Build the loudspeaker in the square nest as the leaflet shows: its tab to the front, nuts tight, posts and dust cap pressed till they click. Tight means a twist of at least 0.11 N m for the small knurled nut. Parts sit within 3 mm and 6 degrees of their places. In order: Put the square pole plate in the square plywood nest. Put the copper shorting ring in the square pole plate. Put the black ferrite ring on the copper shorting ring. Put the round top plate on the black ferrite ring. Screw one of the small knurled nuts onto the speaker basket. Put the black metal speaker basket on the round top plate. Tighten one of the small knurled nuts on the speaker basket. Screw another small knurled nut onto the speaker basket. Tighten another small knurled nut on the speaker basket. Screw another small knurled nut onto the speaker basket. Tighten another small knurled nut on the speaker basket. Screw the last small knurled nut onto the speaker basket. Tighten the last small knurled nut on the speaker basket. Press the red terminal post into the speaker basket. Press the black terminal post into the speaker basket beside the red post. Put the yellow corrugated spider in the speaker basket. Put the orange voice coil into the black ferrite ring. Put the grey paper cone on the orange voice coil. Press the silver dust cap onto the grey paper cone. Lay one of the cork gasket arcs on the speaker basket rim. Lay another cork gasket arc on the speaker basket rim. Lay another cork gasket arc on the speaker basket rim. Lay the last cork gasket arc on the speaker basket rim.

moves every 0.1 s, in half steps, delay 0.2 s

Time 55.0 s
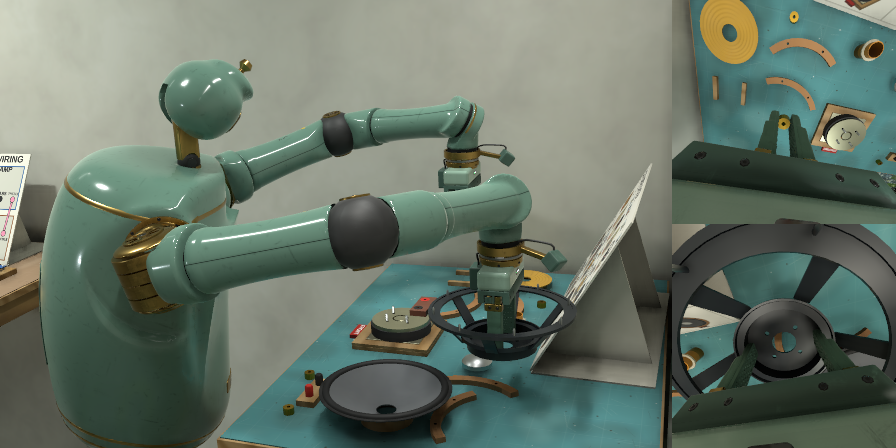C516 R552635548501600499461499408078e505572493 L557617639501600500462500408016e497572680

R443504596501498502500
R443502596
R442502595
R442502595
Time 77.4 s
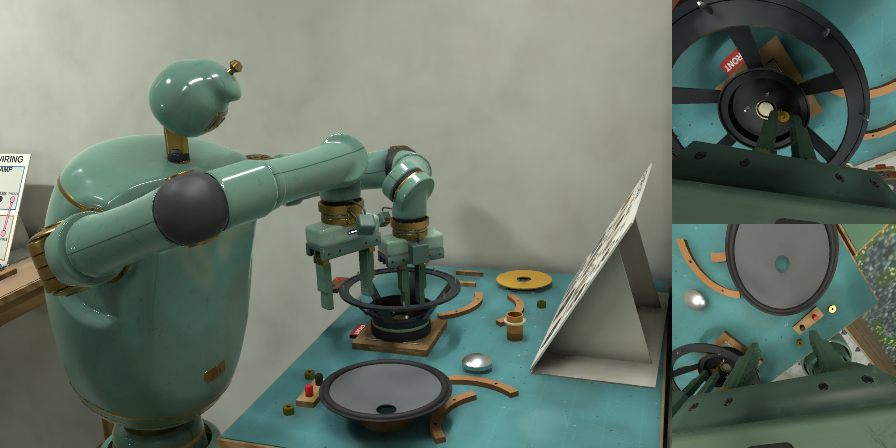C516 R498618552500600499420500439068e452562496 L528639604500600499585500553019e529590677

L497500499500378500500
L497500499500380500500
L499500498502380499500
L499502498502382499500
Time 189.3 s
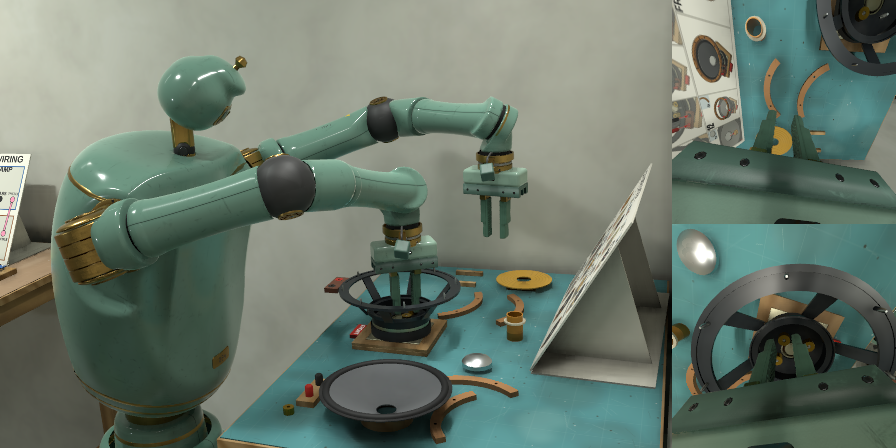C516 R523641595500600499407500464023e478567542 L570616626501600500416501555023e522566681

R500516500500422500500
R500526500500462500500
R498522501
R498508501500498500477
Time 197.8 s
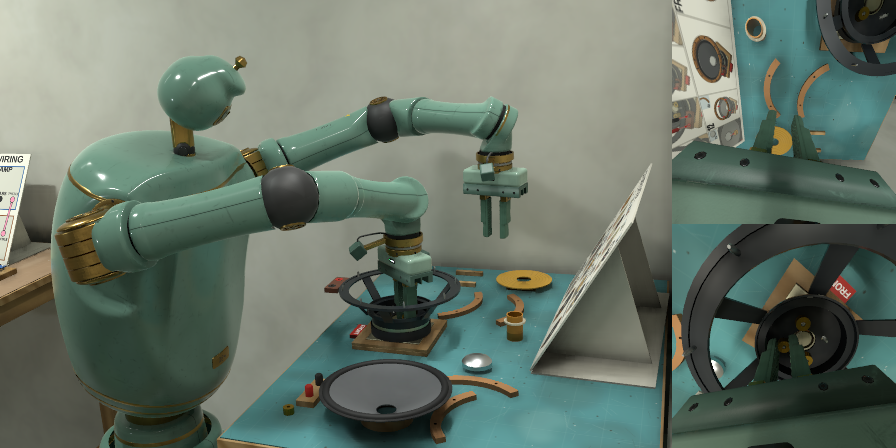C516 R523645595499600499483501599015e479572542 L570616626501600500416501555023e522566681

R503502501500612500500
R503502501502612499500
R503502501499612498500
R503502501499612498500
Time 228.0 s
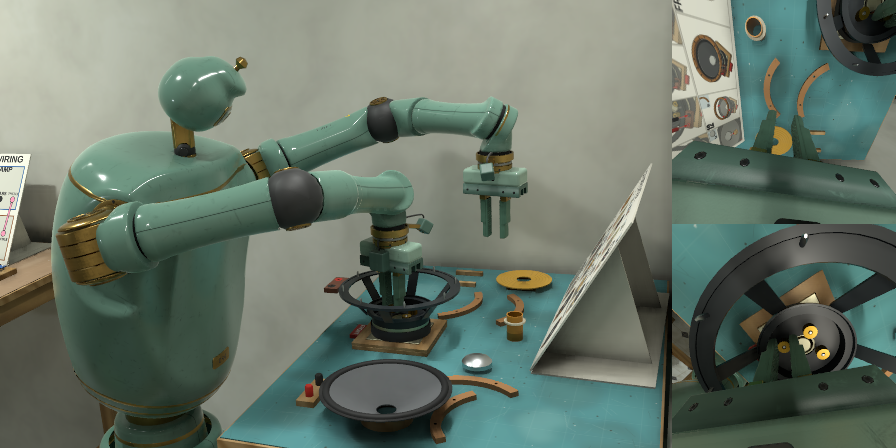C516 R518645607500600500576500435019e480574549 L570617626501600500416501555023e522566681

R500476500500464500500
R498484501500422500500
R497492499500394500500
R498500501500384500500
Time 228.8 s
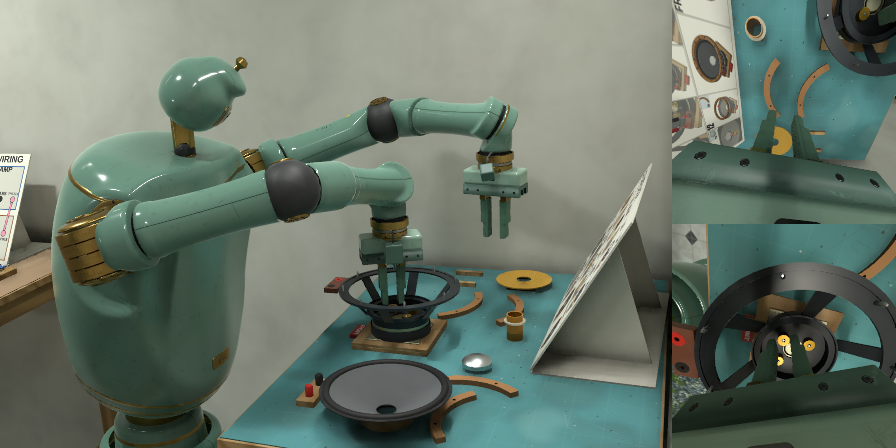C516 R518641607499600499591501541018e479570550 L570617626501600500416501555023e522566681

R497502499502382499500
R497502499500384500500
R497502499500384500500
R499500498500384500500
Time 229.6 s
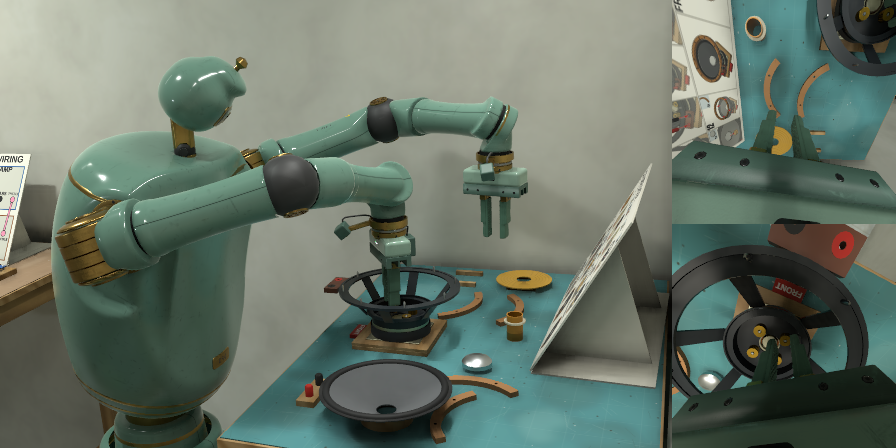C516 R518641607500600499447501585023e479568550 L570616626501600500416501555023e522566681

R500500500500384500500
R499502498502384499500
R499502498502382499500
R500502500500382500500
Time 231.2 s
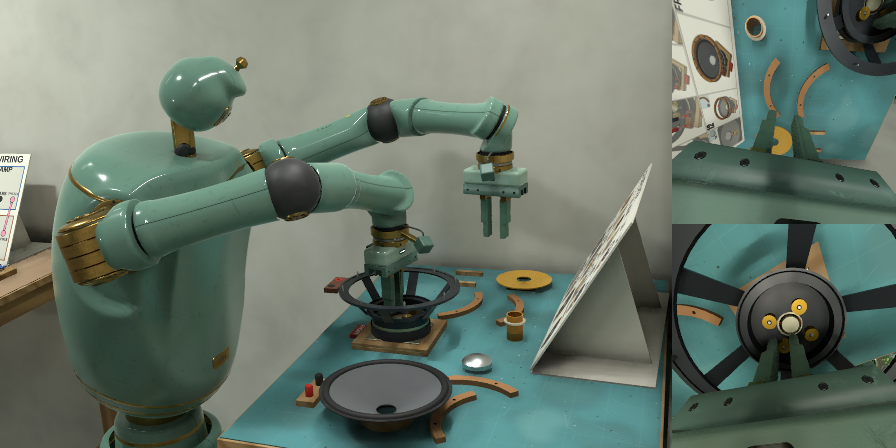C516 R519645607500600499442500418016e479570550 L570617626501600500416501555023e522566681

R496502498500606500500
R496502498498618501500
R497502499498622501500
R497502499500622500500
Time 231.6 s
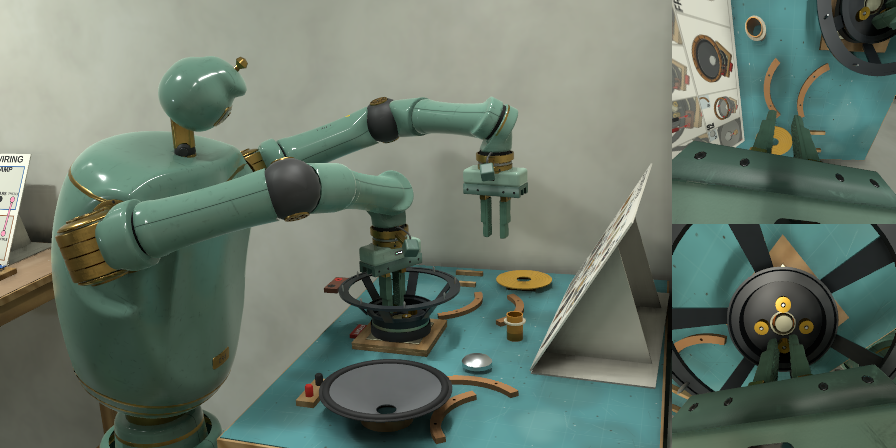C516 R518645607500600499404500471016e479570550 L570616626501600500416501555023e522566681

R497502499500620500500
R497502499500620500500
R498502501500620500500
R498502501500620500500
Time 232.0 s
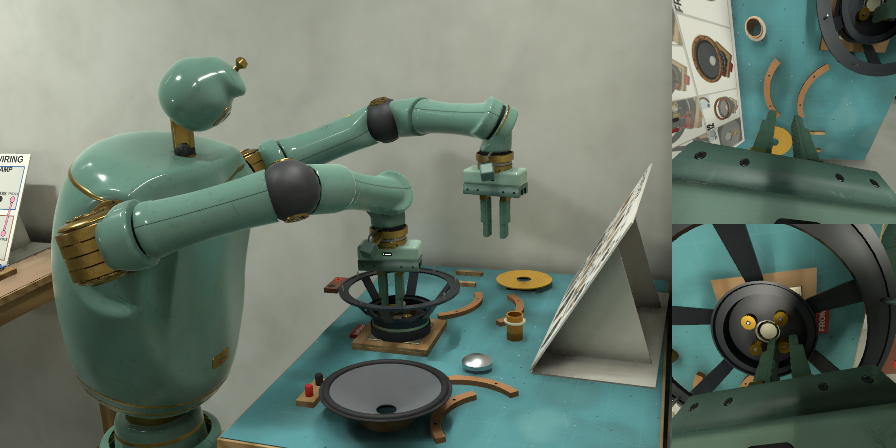C516 R518645607500600499411500546016e479571550 L570616626501600500416501555023e522566681

R500502500500618500500
R500502500498620501500
R500502500498622501500
R502502499500620500500
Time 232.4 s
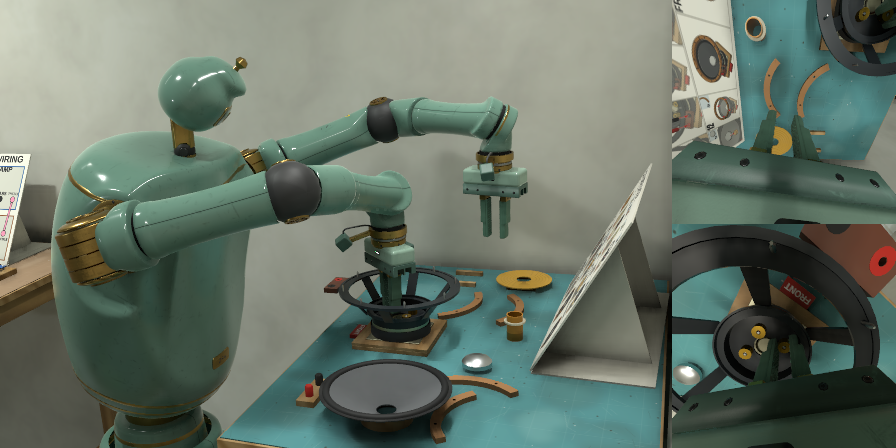C516 R518645607500600499477501597016e479571550 L570616626501600500416501555023e522566681

R502502499499620498500
R502502499497620499500e502512499
R502502499498622501500
R502502496500620500500
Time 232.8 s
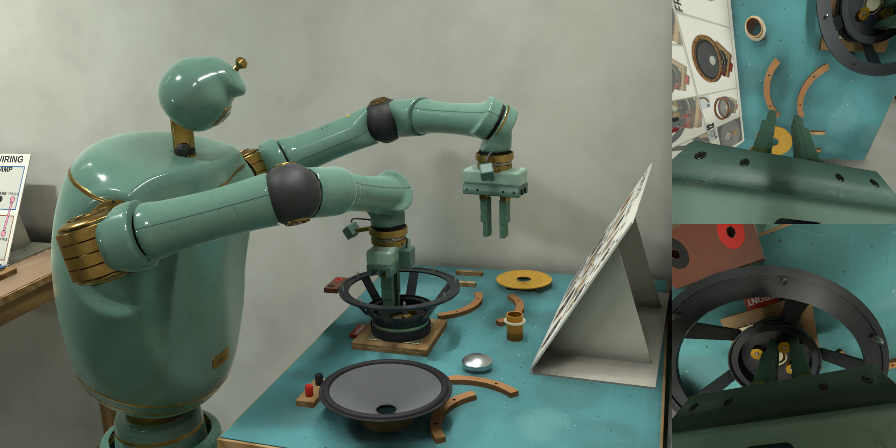C516 R518645608500600499569501573016e480573549 L570616626501600500416501555023e522566681

R502502496500620500500
R502502496500620500500
R500502496498620501500
R500502496498620501500
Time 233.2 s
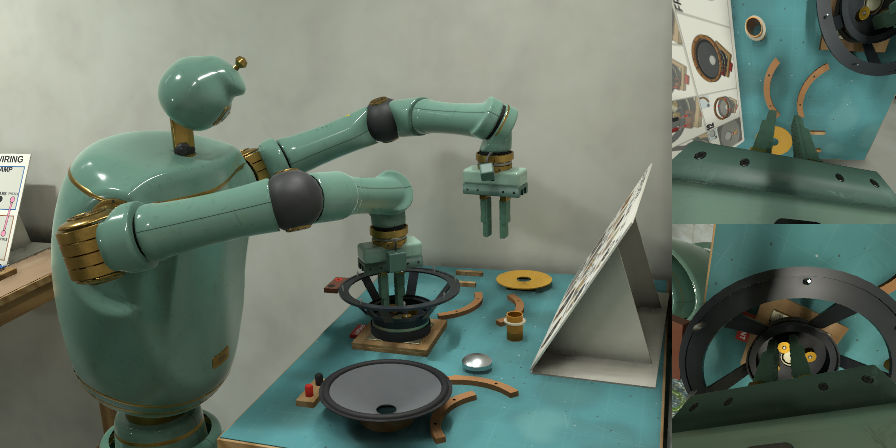C516 R518645608500600500600500495016e480575549 L570617626501600500416501555023e522566681

R500502496498594501500
R500502496500548500500
hold
hold
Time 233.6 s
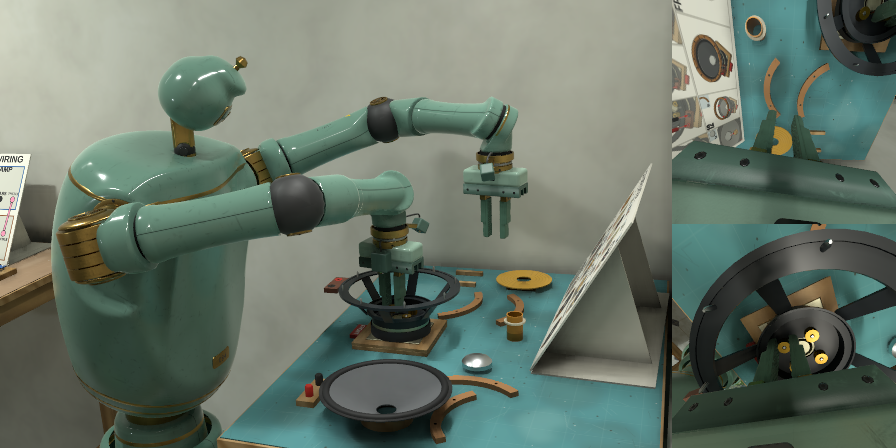C516 R518645608500600499578500437016e480576548 L570617626501600500416501555023e522566681

hold
R498502497498500501515
R498502497498500501503
R498494497500496500500
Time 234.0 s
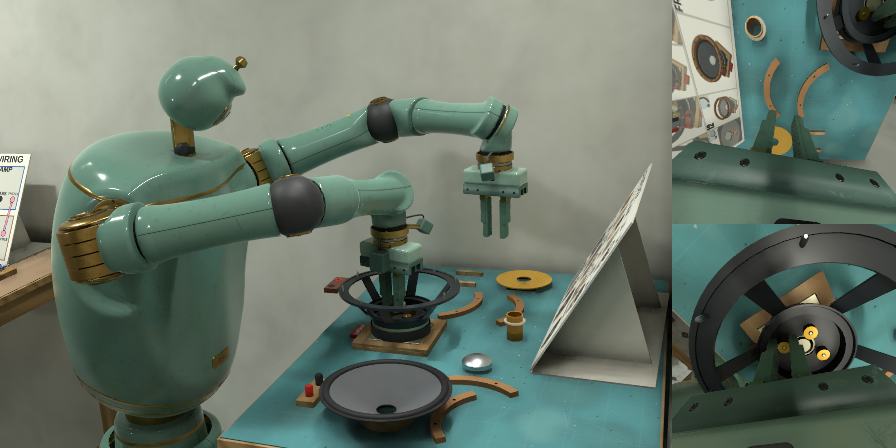C516 R519645607500600499576499435027e480576548 L570617626501600500416501555023e522566681

R497482499500490500500
R499476498500464500500
R498484501500422500500
R498494501500394500500
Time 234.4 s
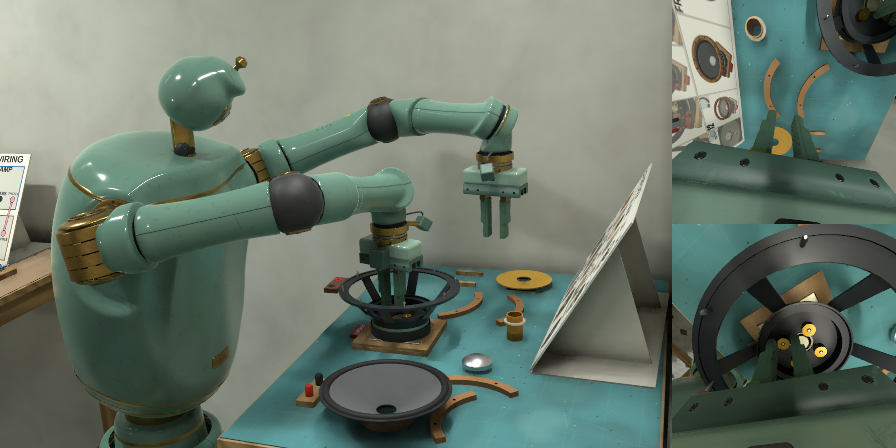C516 R518642607500600499583500444019e480574548 L570616626501600500416501555023e522566681

R498500501500384500500
R498500501500382500500
R497500499500382500500
R497500499500384500500
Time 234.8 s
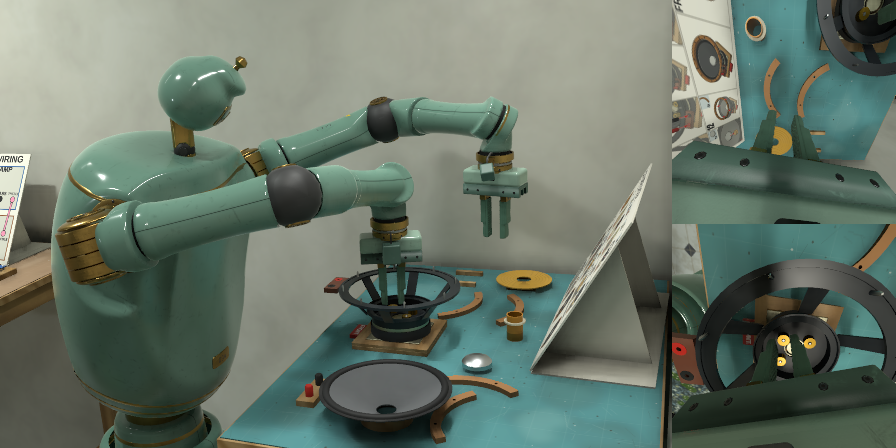C516 R518641607499600499598501521019e479572549 L570617626501600500416501555023e522566681

R497502499502384499500
R497502499502382499500
R497502499500382500500
R498500501500382500500
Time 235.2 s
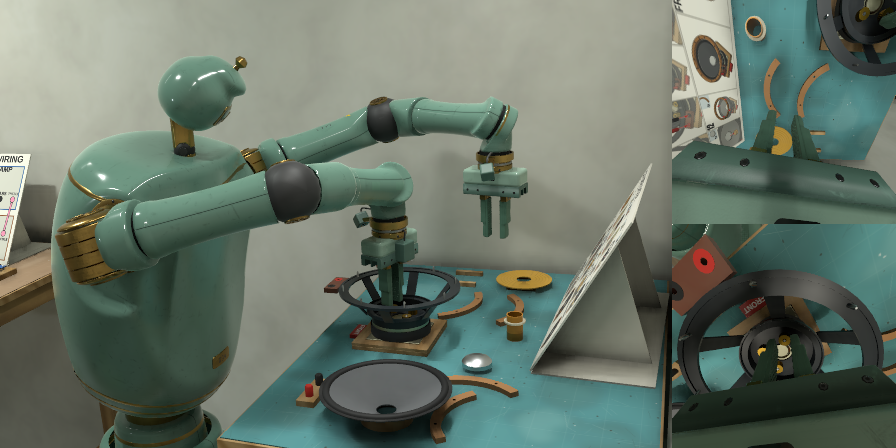C516 R518641607499600499549501587019e479570549 L570617626501600500416501555023e522566681

R498500501500384500500
R499502498502384499504
R499502498502384499500
R499500498500382500500
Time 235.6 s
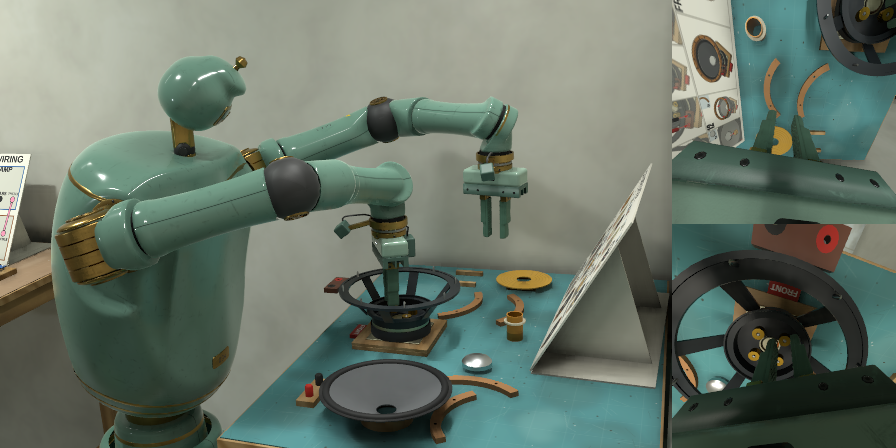C516 R518641607500600499457501590023e479569549 L570616626501600500416501555023e522566681

R499500498500382500500
R500502500500382500500
R500502500502382499500
R500502500502384499500
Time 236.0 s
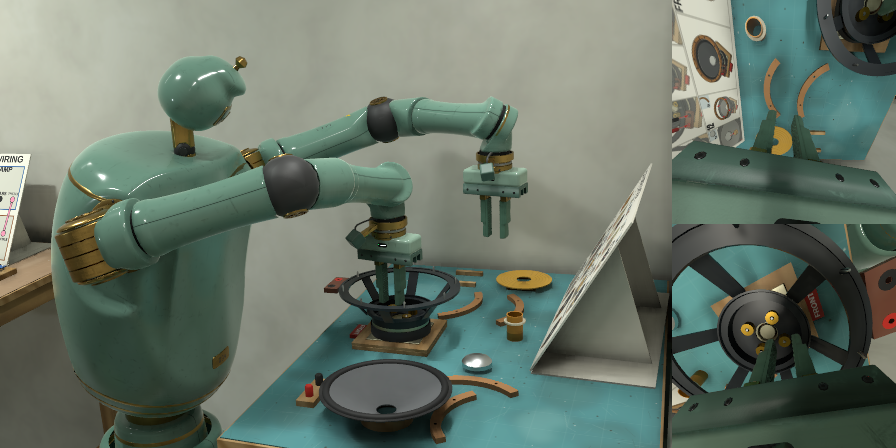C516 R518641607500600499407500536023e479569550 L570616626501600500416501555023e522566681

R500500500500384500500
R500502500500382500500
R500504500500384500500
R500512500500404500500
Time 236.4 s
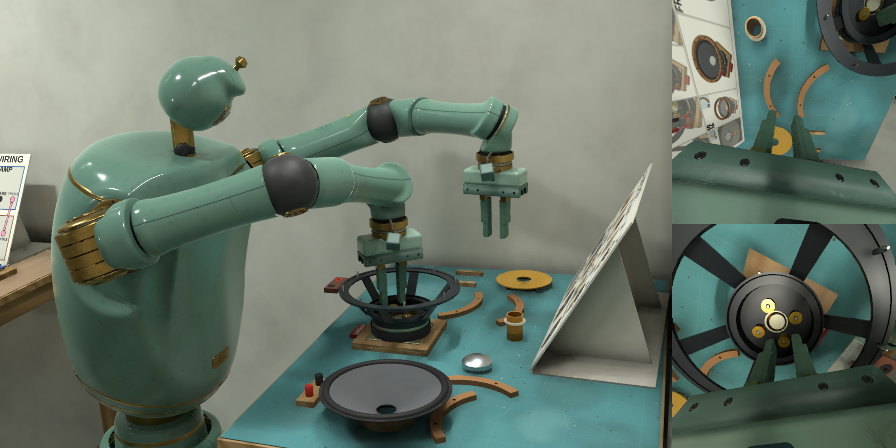C516 R518641607500600499411500454023e478568550 L570616626501600500416501555023e522566681

R498524501500444500500
R498526501500478500500
R498514501500494500500
R498502501500500500477
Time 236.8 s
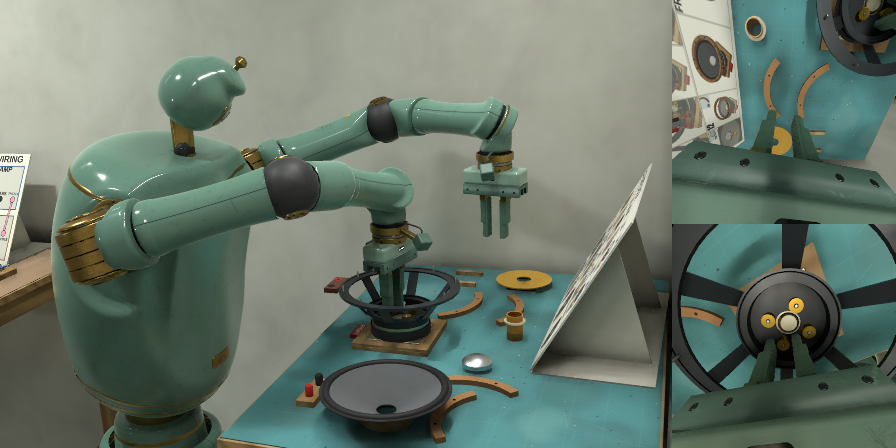C516 R518645607500600499442499418023e479570550 L570617626501600500416501555023e522566681

R497500499
hold
hold
R496500498500526500500
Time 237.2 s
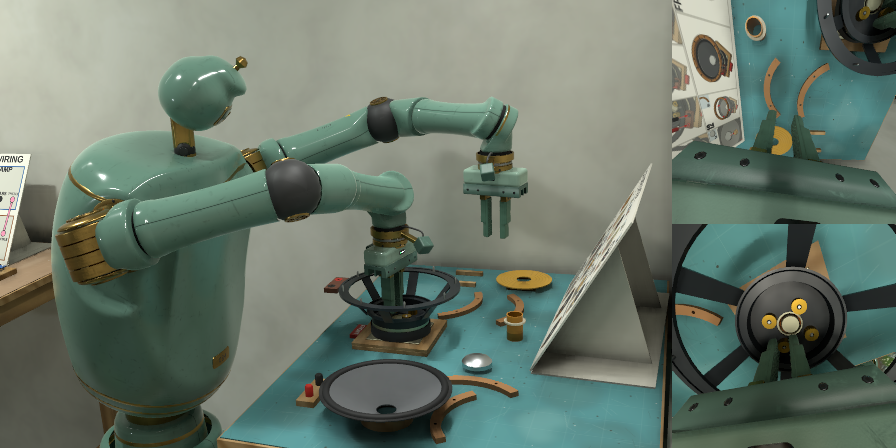C516 R518645607500600499442500419016e479570550 L570617626501600500416501555023e522566681

R496500498500572500500
R496502498498606501500
R496502498498618501500
R496502498500622500500
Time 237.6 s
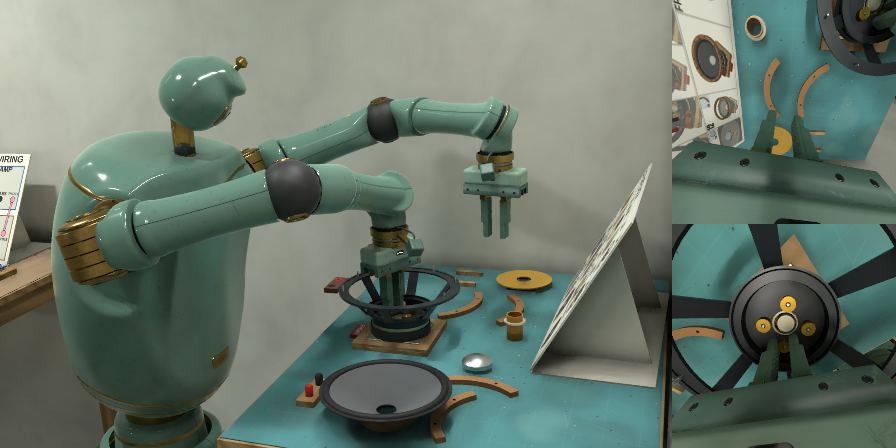C516 R518645607500600499408500460016e479570550 L570616626501600500416501555023e522566681

R496502498500622500500
R497502499498622501500
R497502499498622501500
R497502499500622500500
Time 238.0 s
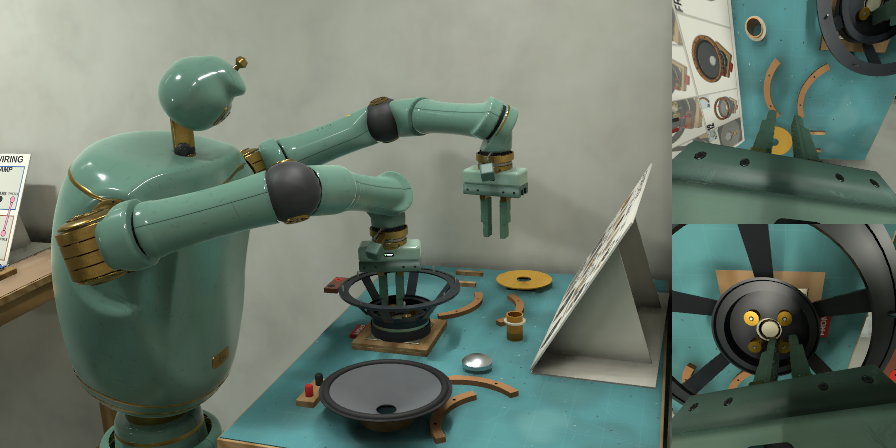C516 R518645607500600499411500545016e479571550 L570616626501600500416501555023e522566681

R497502499500620500500
R498502501500622500500
R500502500498622501500
R500502500498620501500
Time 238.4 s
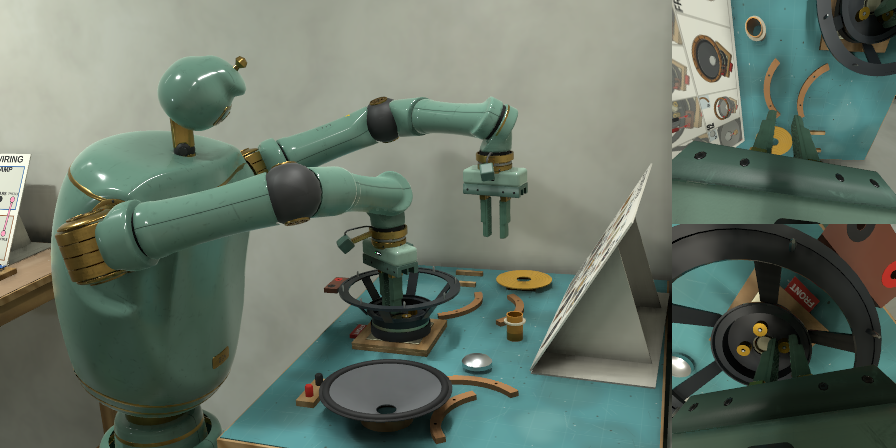C516 R518645607500600499478501597015e479572549 L570616626501600500416501555023e522566681

R500502500499620498500
R502502499499620498500
R501502497500620500500e504516495
R501502497498620501500
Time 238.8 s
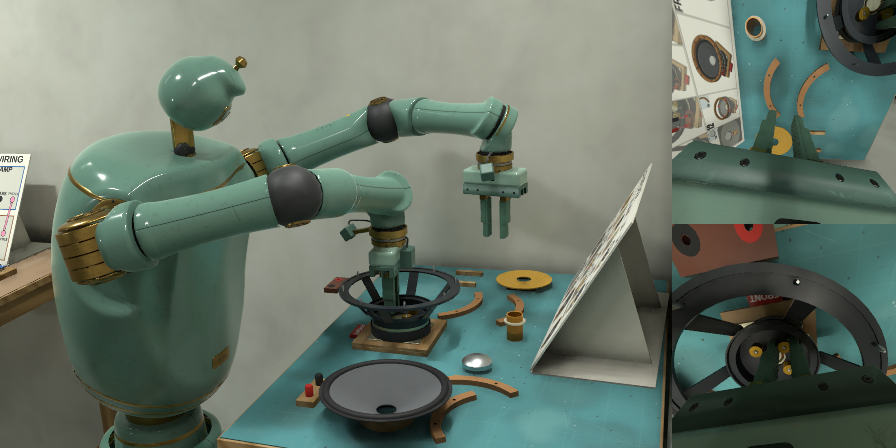C516 R518645608500600499560501580015e480573549 L570616626501600500416501555023e522566681

R501502497498622501500
R501502497500620500500
R501502497500620500500
R500502496498620501500
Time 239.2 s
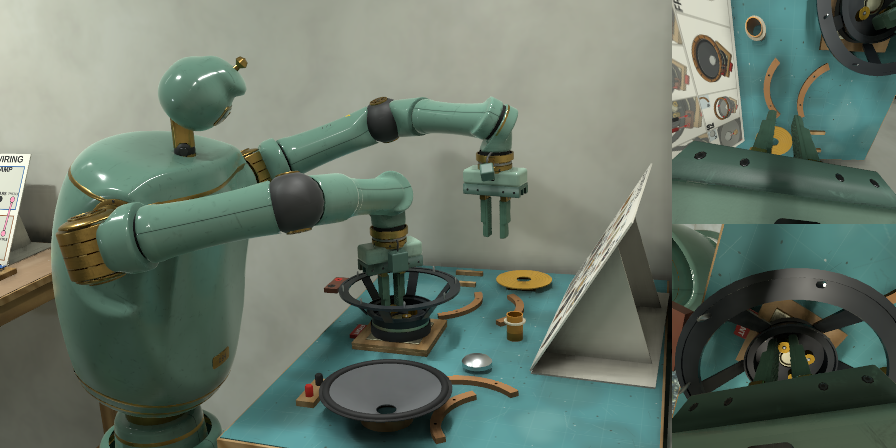C516 R518645608500600499599500516015e480575548 L570616626501600500416501555023e522566681

R500502496498620501500
R500502496498594501500
R498502497500550500500
R498502497
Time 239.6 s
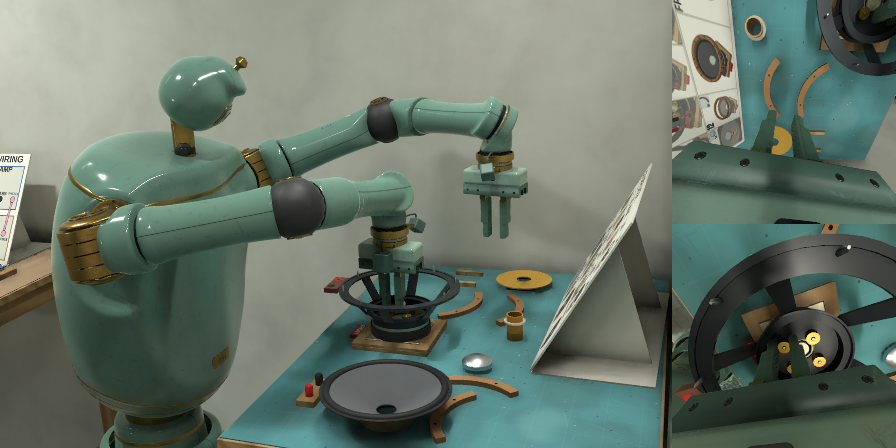C516 R518645608500600499580500440015e480577548 L570617626501600500416501555023e522566681

hold
hold
R498502497498498501514
R498502497498498501503
R498494497500496500500
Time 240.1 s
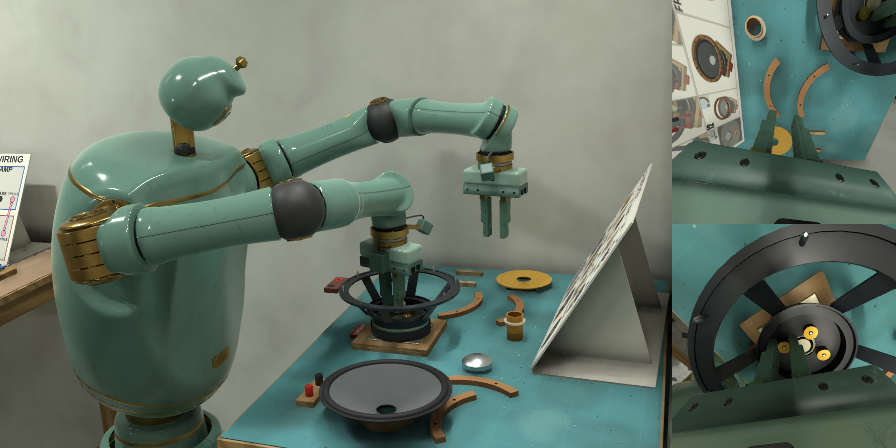C516 R518645608500600500576500435015e480577548 L570617626501600500416501555023e522566681

R497480499500490500500
R500476500500464500500
R498484501500426500500
R497494502500400500500
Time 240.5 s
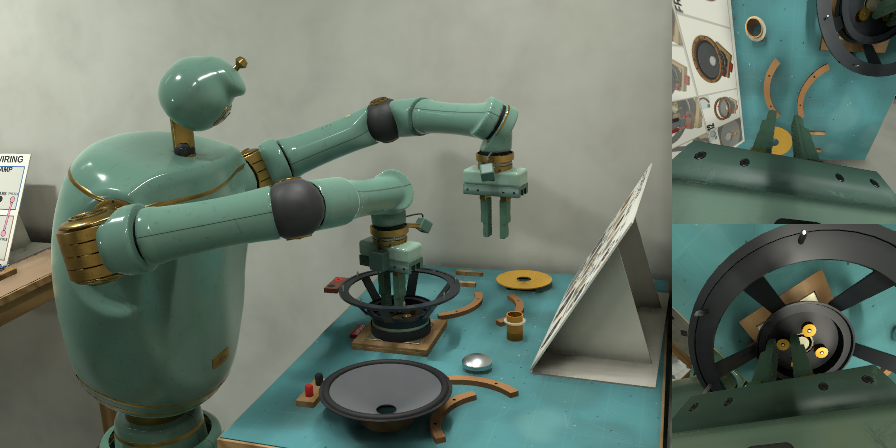C516 R518642607500600500583500444018e480575548 L570616626501600500416501555023e522566681

R498500501500388500500
R498500501500388500500
R497500499500386500500
R497502499500388500500
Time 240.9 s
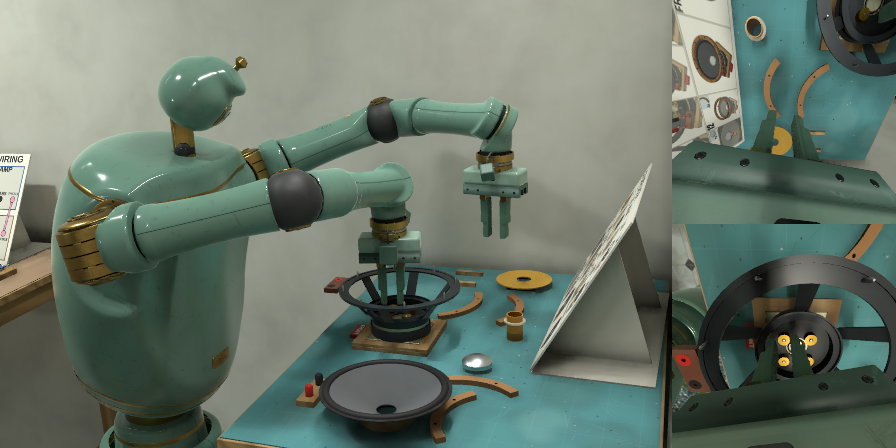C516 R518641607500600499600501507018e480573548 L570617626501600500416501555023e522566681

R497502499500386500500
R497502499500386500505
R497500499502388499500
R499500498502386499500
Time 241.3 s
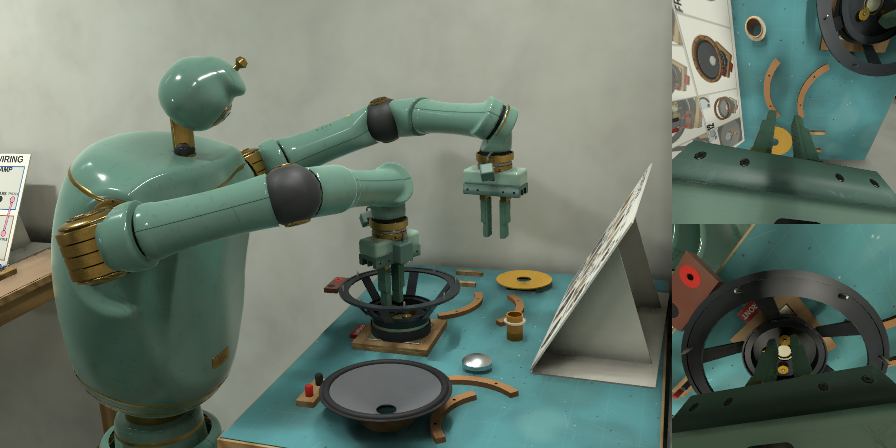C516 R518641607499600499563501578019e479571549 L570617626501600500416501555023e522566681

R499502498500388500500
R498502501500386500500
R498500501500388500500
R499500498502388499500
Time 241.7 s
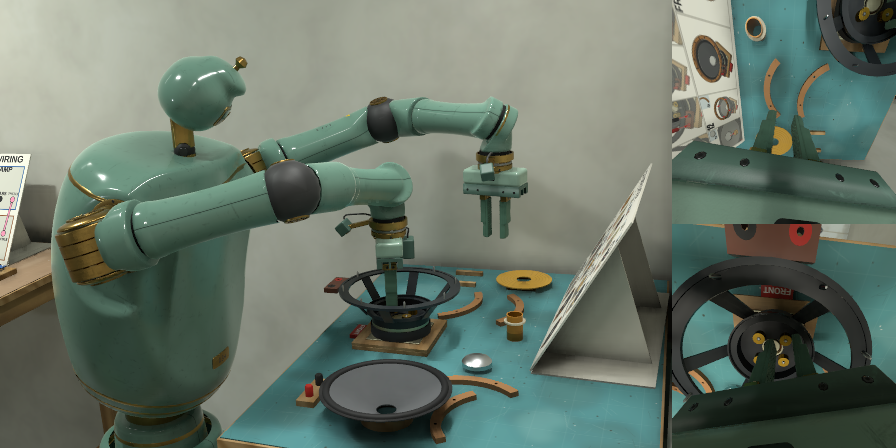C516 R518641607499600499475501597023e479570549 L570617626501600500416501555023e522566681

R499502498502386499500
R499504498500388500500
R500504500500388500500
R500512500500410500500
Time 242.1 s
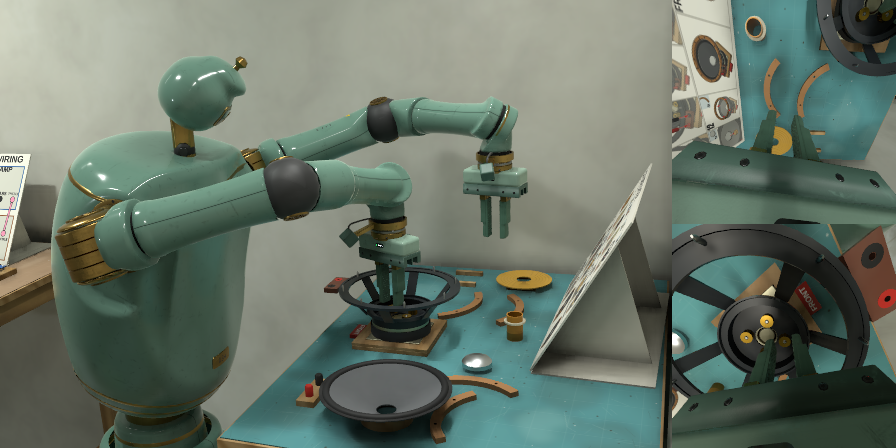C516 R518641607500600499412501547023e479569549 L570616626501600500416501555023e522566681

R500522500500448500500
R500524500500478500500
R500514500
R497504499500500500477
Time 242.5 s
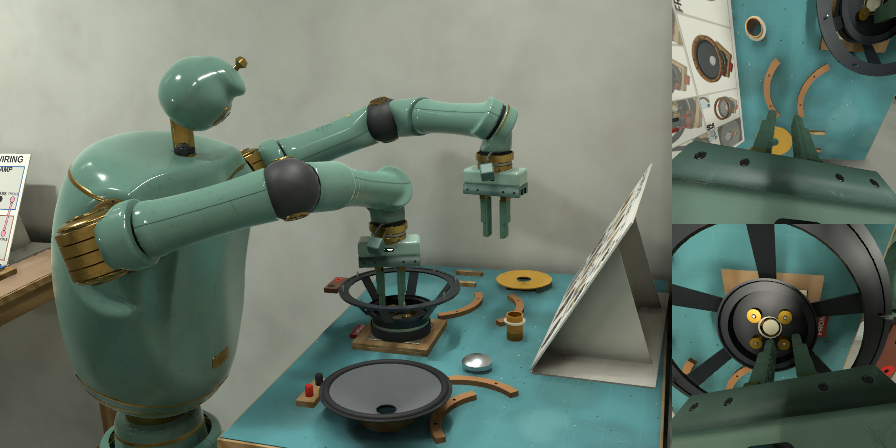C516 R518645607500600499400500505023e479571550 L570617626501600500416501555023e522566681

R497502499500500500500
hold
hold
R498502501500526500500
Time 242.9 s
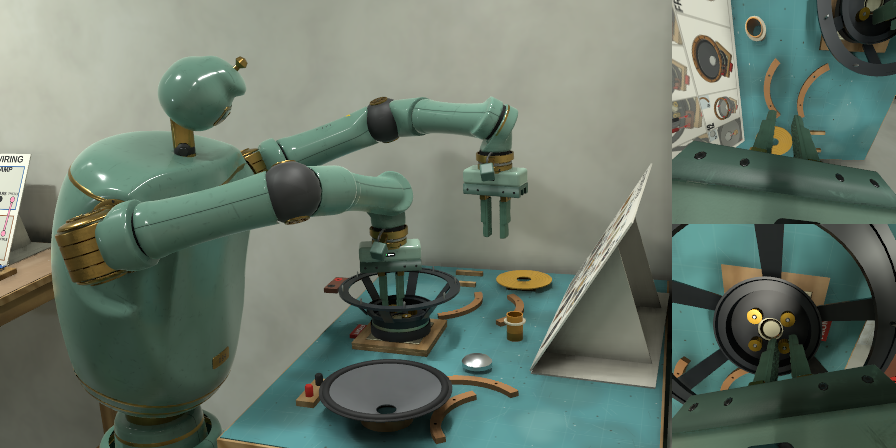C516 R518645607500600499400500504015e479571549 L570616626501600500416501555023e522566681

R498502501500570500500
R498502501500604500500
R498502501500616500500
R498502501500616500500
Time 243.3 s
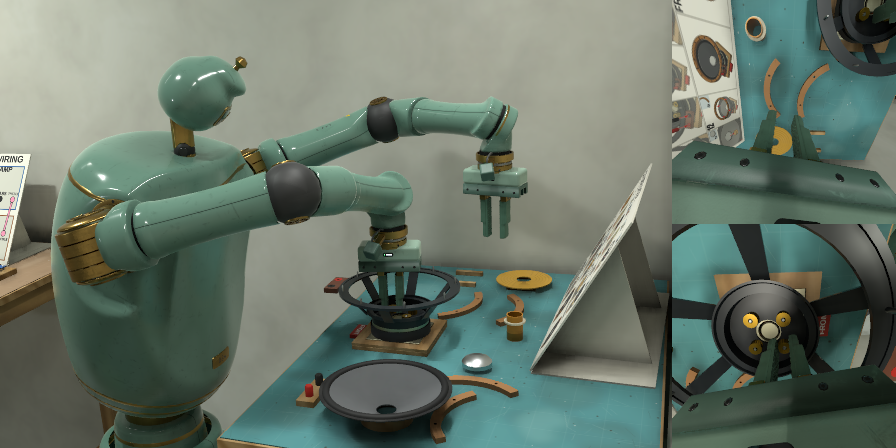C516 R518645607500600499407500536015e479571549 L570616626501600500416501555023e522566681

R500502500500618500500
R501502502500618500500
R503502501500616500500
R502502499500616500500
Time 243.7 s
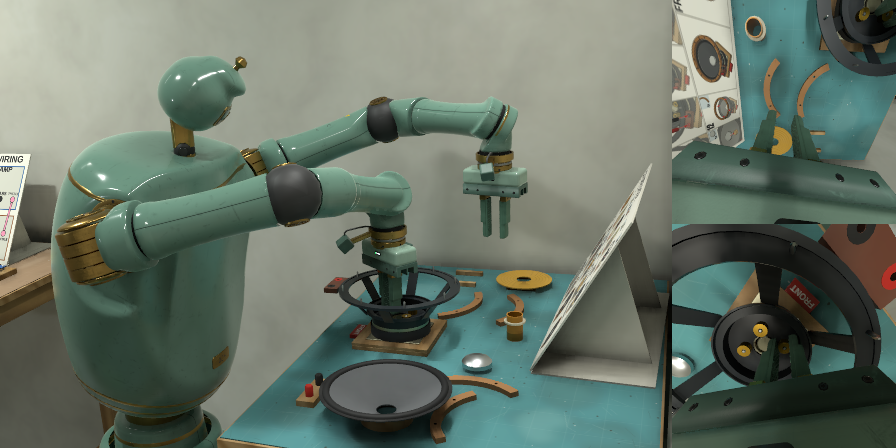C516 R517645607500600499466501594015e479572549 L570616626501600500416501555023e522566681

R503502498497618499500
R503502498497618499500
R502500496500618500500
R502500496500618500500
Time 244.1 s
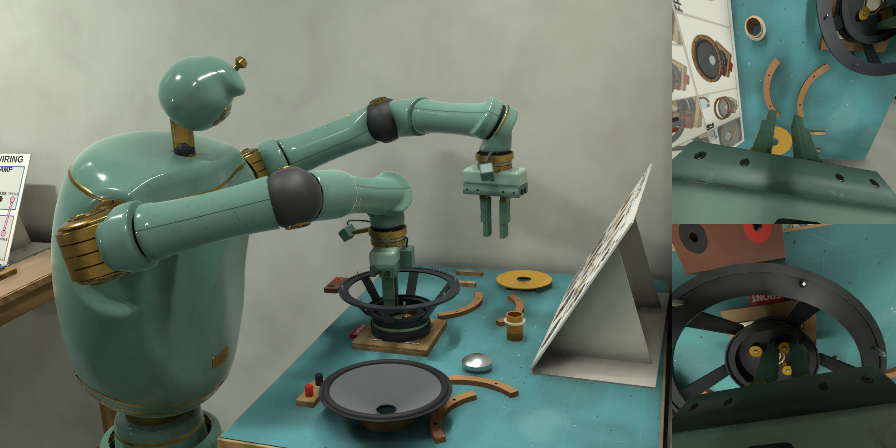C516 R518645608500600499557501582016e480573549 L570616626501600500416501555023e522566681

R499500498498618501500e502516496
R497502499498592501500
R498502501500548500500
hold
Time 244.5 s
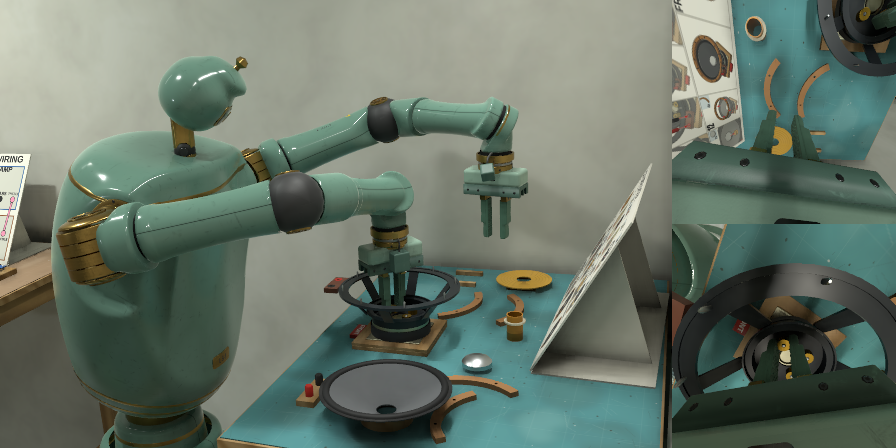C516 R518645607500600499597500524016e480576548 L570617626501600500416501555023e522566681

hold
hold
hold
R498502501500500500515
R498502501500500500506
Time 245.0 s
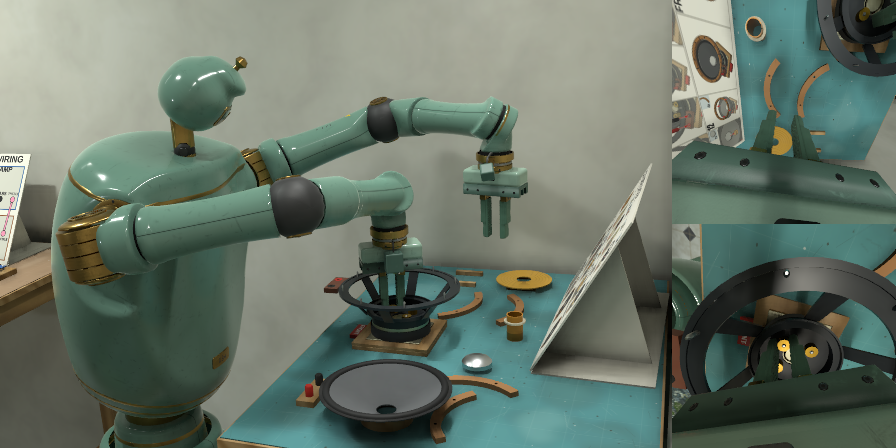C516 R518645607500600499599500512016e480576548 L570616626501600500416501555023e522566681

R499498498
R498476497
R493454492500500500504
R482438473
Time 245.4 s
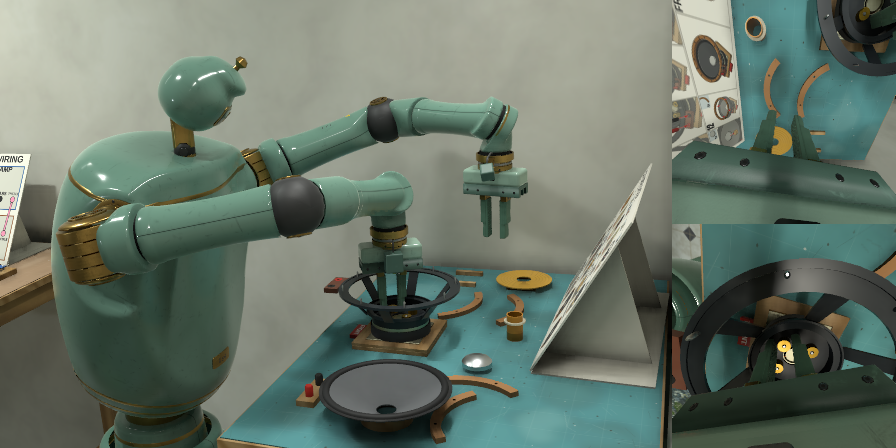C516 R518644607500600499599500512022e480575548 L570617626501600500416501555023e522566681

R469430451
R459436434
R452446424
R447466415498498501500
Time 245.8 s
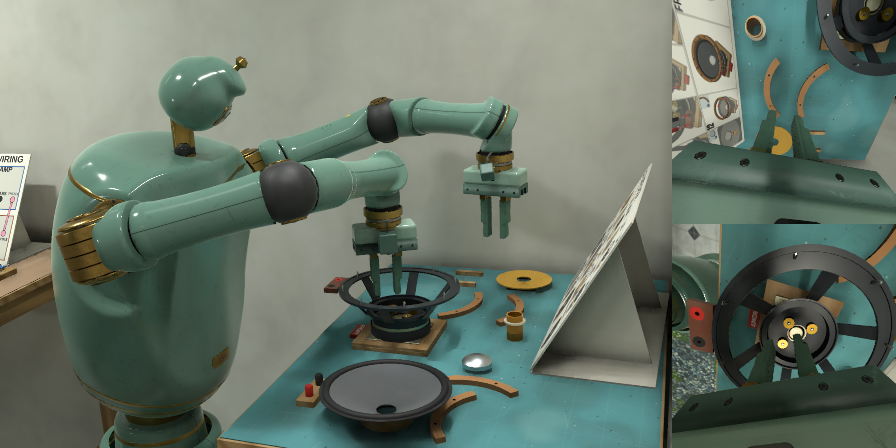C516 R514631600500600500599500512026e476566537 L570617626501600500416501555023e522566681

R444484410
R443502408
R443516408
R444530410
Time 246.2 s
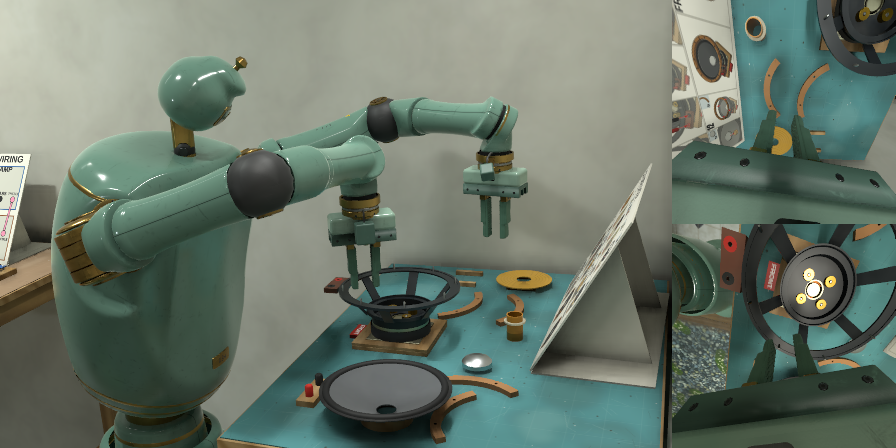C516 R503625582501600499599499513026e467561517 L570617626501600500416501555023e522566681

R446540413499498503500
R447548415
R449552418
R451554422
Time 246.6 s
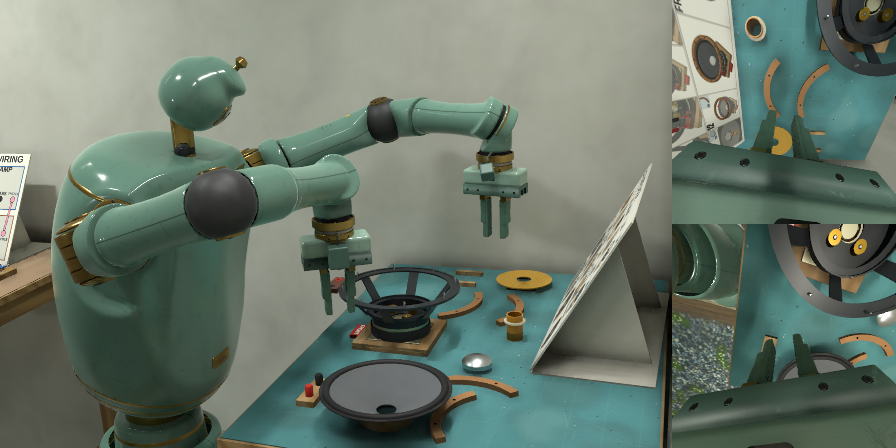C516 R490632562500600500599500514026e456565500 L570616626501600500416501555023e522566681

R455554429
R465546444e451516460
R476534463
R487518482
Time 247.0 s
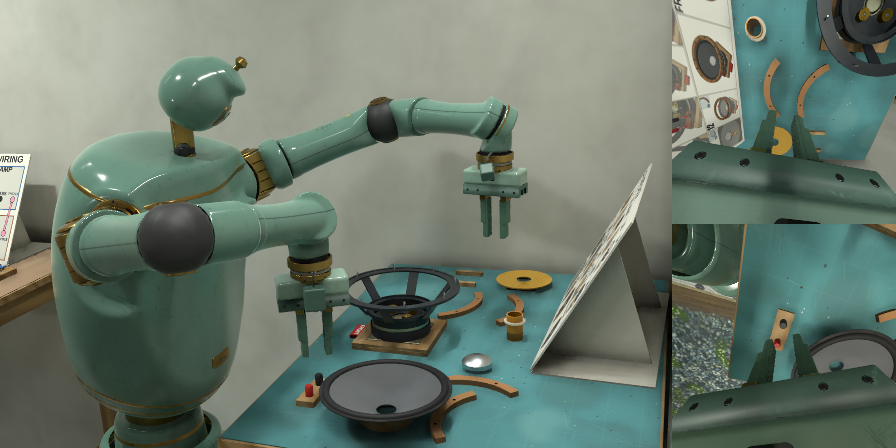C516 R482642549499600500599501514026e444571489 L570616626501600500416501555023e522566681

hold
hold
hold
hold
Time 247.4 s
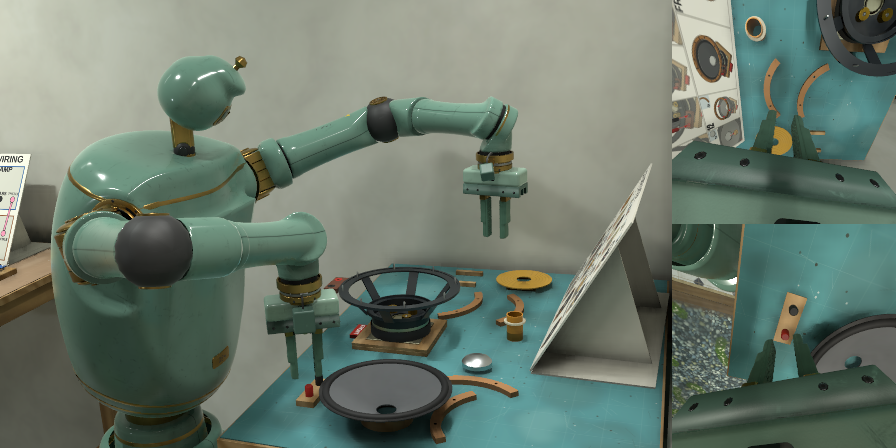C516 R479645545499600500599501514026e442572487 L570617626501600500416501555023e522566681

R501516502502498499500
R502530503501498497500
R501536502
R501530502
R500520500
